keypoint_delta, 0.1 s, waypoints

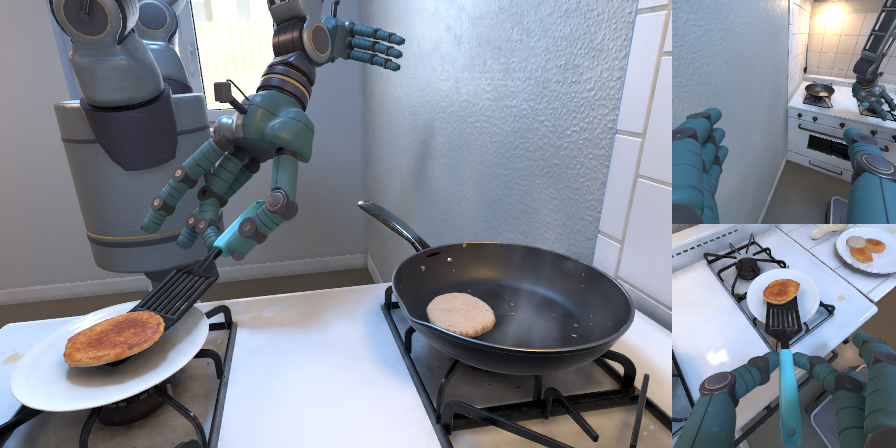R -166 219 568, -32 77 -56, -87 0 50, 16, tips 0 -20 231, 37 125 232, 0 24 234, -37 125 232. L 74 -46 1284, 46 31 -83, -88 1 -48, 202, tips 0 120 232, 37 -117 234, 0 -117 234, -37 -117 234. Camera 1248, -2 34 94, 100 5 0

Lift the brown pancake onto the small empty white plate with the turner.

R481456472505528544531528529t500520492i500500500m500467486r500500500 L500500501500501499500500500
